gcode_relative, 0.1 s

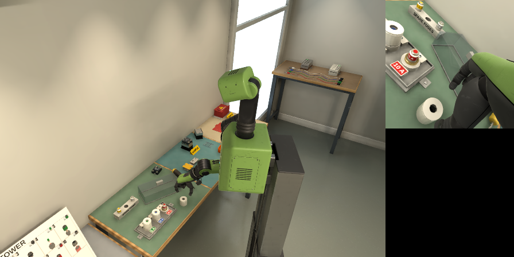R 303 -250 82, 0 -1 -100, 97 -22 0, 38, tips 15 11 124, 15 83 125, 6 44 74, -10 40 66. Base. Camera 159 895 1219, 8 -84 -53, -99 -10 2

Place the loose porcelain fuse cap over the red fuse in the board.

G91 G1 X0.3 Y2.0 Z-8.0
